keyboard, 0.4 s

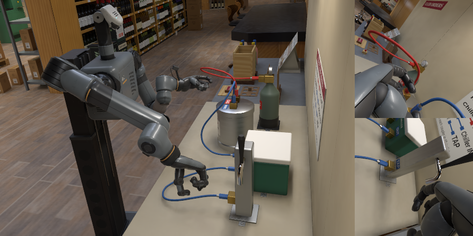R -2 638 806, 13 91 -39, 88 7 46, 18, tips 17 23 107, 26 70 109, 6 44 75, -13 40 66. L 109 522 1440, 90 25 -35, -35 -5 -93, 18, tips 17 -23 108, 26 -70 109, 6 -44 75, -13 -40 67. Base. Camera 872, -4 42 90, 100 9 0

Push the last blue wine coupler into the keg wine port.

R> x1 L> a2 w3 i15 q2 l6
